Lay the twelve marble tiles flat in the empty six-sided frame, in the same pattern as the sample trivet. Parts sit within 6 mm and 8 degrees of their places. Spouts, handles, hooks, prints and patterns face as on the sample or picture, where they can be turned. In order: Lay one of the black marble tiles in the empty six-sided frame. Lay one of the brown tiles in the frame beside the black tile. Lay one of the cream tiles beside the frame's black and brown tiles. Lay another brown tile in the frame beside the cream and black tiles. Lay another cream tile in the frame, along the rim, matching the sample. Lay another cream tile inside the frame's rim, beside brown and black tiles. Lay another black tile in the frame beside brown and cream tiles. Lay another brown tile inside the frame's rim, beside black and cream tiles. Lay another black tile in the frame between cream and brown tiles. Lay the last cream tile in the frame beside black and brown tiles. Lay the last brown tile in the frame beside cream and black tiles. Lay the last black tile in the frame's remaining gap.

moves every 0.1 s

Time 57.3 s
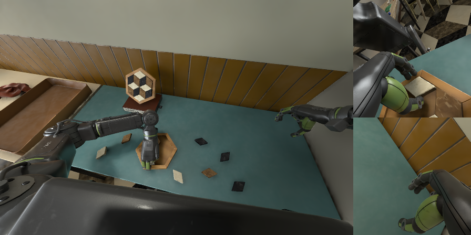C555 R611602312500600500478500598061t515509624i524584626m507585625r490540566l479539559e632554215 L466647292495599489499511599044t515483624i523424626m506425625r490458556l478458551e404594295 E507554

L510478495501503499500r500501502l500502504
L523475489501507498500r500501506l500501503e517493517
L536482483502510498500t500499501m500499501r500501505l501502506e531495524
L543491479503513498500l501501502e544504522
L547497476504514497500r500499504l501502503e552510518
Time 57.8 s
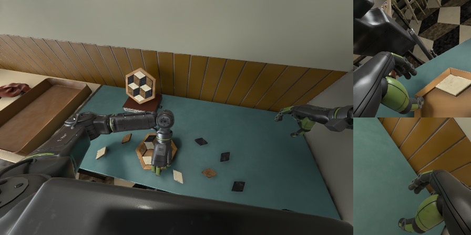C555 R611603312500600500478500598061t515509624i524584626m507585625r490540566l479539559e632554215 L483639284496600494516507598044t515483625i523424626m506423625r490460561l478460556e416593304 E507554

L547499476504514497500l501501503e555502518
L543507478503513497500e553501513
L536514482503511497500r500500502
L524518487502508498500l500500501
L512516493501504499500r500501501
